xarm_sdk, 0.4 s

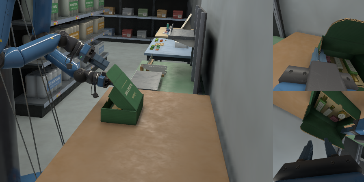R 402 -54 239, 86 2 -51, -31 81 -50, 40. L 482 82 115, 99 -12 -12, -12 -99 1, 6. Base. Camera 556 -1426 573, 0 95 -31, 100 2 4
right.set_servo_cartesian([401.6, -54.4, 239.3, -135.3, 44.5, -124.3])
right.set_gripper_position(364)
left.set_servo_cartesian([482.0, 81.7, 114.6, 175.8, -83.2, -2.5])
left.set_gripper_position(57)
base.move(0.0, 0.0, 0.0)

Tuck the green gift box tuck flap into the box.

right.set_servo_cartesian([448.9, -14.6, 258.2, -144.7, 18.6, -109.5])
left.set_servo_cartesian([483.0, 81.5, 113.6, 176.5, -83.1, -3.2])
left.set_gripper_position(49)
base.move(-0.1, 0.0, 0.0)
